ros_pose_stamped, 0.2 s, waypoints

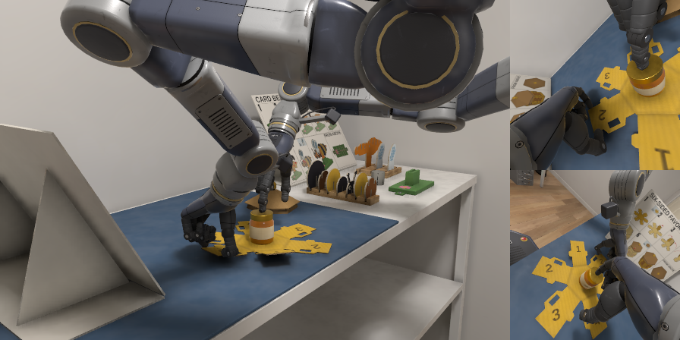R 535 17 81, 0 2 -100, -38 92 2, 53, tips 15 0 124, 15 93 125, 6 44 74, -10 40 66, -21 39 59. L 503 179 16, 0 1 -100, -99 -12 0, 28, tips 16 -17 107, 16 -77 108, 6 -43 70, -10 -40 62, -21 -40 56. Base. Camera -196 596 340, 79 -58 -21, -59 -81 0
right_pose: {position: {x: 0.5352, y: 0.0170, z: 0.0806}, orientation: {x: 0.194, y: -0.981, z: -0.008, w: 0.001}}
right_gripper: {position: 0.0529}
right_thumb: {thumb_x: 0.0151, thumb_y: 0.0005, thumb_z: 0.1244}
right_index: {index_x: 0.0154, index_y: 0.0930, index_z: 0.1253}
right_middle: {middle_x: 0.0060, middle_y: 0.0438, middle_z: 0.0739}
right_ring: {ring_x: -0.0100, ring_y: 0.0403, ring_z: 0.0659}
right_little: {little_x: -0.0214, little_y: 0.0392, little_z: 0.0595}
left_pose: {position: {x: 0.5026, y: 0.1793, z: 0.0161}, orientation: {x: -0.750, y: 0.662, z: 0.003, w: 0.003}}
left_gripper: {position: 0.0279}
left_thumb: {thumb_x: 0.0160, thumb_y: -0.0173, thumb_z: 0.1074}
left_index: {index_x: 0.0163, index_y: -0.0770, index_z: 0.1080}
left_middle: {middle_x: 0.0064, middle_y: -0.0433, middle_z: 0.0701}
left_ring: {ring_x: -0.0096, ring_y: -0.0399, ring_z: 0.0625}
left_little: {little_x: -0.0209, little_y: -0.0395, little_z: 0.0562}
base: {forward: 0.0000, left: 0.0000, turn_left: 0.000}

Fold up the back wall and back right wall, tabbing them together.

right_pose: {position: {x: 0.5352, y: 0.0161, z: 0.0764}, orientation: {x: 0.194, y: -0.981, z: -0.001, w: -0.001}}
right_gripper: {position: 0.0509}
right_thumb: {thumb_x: 0.0145, thumb_y: -0.0002, thumb_z: 0.1244}
right_index: {index_x: 0.0157, index_y: 0.0900, index_z: 0.1253}
right_middle: {middle_x: 0.0060, middle_y: 0.0434, middle_z: 0.0735}
right_ring: {ring_x: -0.0102, ring_y: 0.0401, ring_z: 0.0653}
right_little: {little_x: -0.0212, little_y: 0.0393, little_z: 0.0595}
left_pose: {position: {x: 0.5047, y: 0.1687, z: 0.0415}, orientation: {x: -0.748, y: 0.661, z: 0.041, w: 0.037}}
left_gripper: {position: 0.0132}
left_thumb: {thumb_x: 0.0161, thumb_y: -0.0236, thumb_z: 0.1051}
left_index: {index_x: 0.0174, index_y: -0.0697, index_z: 0.1059}
left_middle: {middle_x: 0.0065, middle_y: -0.0433, middle_z: 0.0671}
left_ring: {ring_x: -0.0096, ring_y: -0.0399, ring_z: 0.0597}
left_little: {little_x: -0.0209, little_y: -0.0395, little_z: 0.0546}
base: {forward: 0.0001, left: 0.0000, turn_left: 0.000}
